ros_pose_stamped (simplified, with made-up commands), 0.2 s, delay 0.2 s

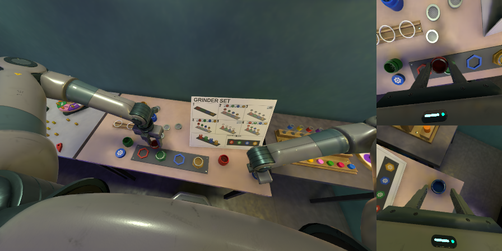R 351 -308 857, 10 -39 -91, -97 -26 0, 74. L 407 251 883, 1 0 -100, -4 -100 0, 55. Base. Head 10 55. Camera 126 13 1517, 56 10 -82, 17 -98 0
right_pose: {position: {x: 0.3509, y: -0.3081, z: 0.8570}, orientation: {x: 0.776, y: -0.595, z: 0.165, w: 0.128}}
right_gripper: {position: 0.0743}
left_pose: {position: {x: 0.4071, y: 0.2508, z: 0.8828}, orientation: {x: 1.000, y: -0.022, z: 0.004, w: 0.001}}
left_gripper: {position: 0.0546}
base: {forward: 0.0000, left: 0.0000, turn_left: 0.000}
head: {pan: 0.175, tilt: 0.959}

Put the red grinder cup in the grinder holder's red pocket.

right_pose: {position: {x: 0.3507, y: -0.3079, z: 0.8570}, orientation: {x: 0.776, y: -0.595, z: 0.165, w: 0.128}}
left_pose: {position: {x: 0.3709, y: 0.3189, z: 0.8555}, orientation: {x: 0.990, y: 0.139, z: 0.003, w: -0.001}}
left_gripper: {position: 0.0467}
base: {forward: 0.0000, left: -0.0001, turn_left: 0.000}
